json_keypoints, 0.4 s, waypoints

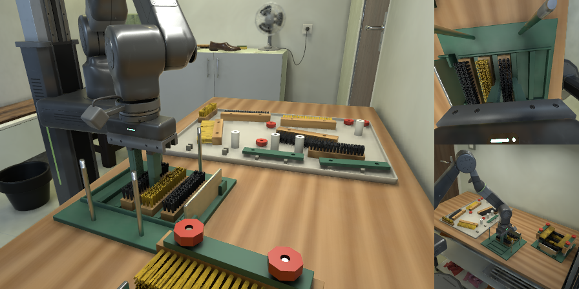R 422 -394 37, 0 0 -100, -100 9 0, 23. Base. Camera 693 -799 301, -30 88 -38, 95 32 -1
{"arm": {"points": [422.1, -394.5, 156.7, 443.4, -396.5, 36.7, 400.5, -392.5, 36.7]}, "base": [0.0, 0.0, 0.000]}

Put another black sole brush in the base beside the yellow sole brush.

{"arm": {"points": [422.3, -394.6, 152.1, 439.6, -396.1, 32.0, 404.7, -393.0, 32.1]}}
